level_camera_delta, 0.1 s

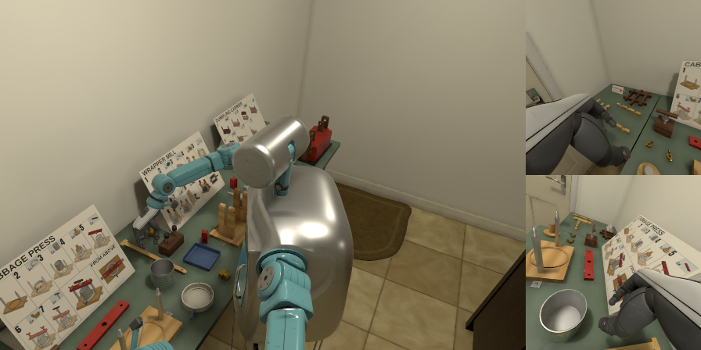R -340 1035 1036, 19 96 -21, -85 5 -53, 15, tips 15 26 124, 15 68 126, 6 44 74. L -309 898 460, -26 87 42, 85 0 53, 26, tips 15 -19 124, 15 -75 125, 6 -44 74. Base. Camera 1175, 4 56 83, 100 -7 0

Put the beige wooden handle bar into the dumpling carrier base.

R497545528503465499499t500500500i500500500m500500500 L500500500500500500501t500500500i500500500m500500500 B500500500
